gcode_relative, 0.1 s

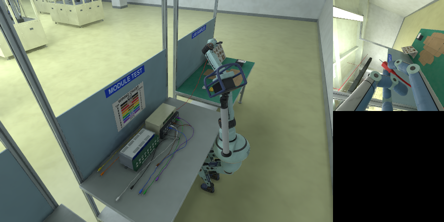R 308 -422 732, 10 -99 -1, 18 3 -98, 18, tips 0 28 102, 11 0 143, -11 1 143. Base. Camera -255 1433 1350, 41 -68 -61, -86 -50 -1

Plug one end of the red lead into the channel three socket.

G91 G1 X-0.4 Y-0.6 Z0.0 A0.0 B0.0 C0.0 S3.2
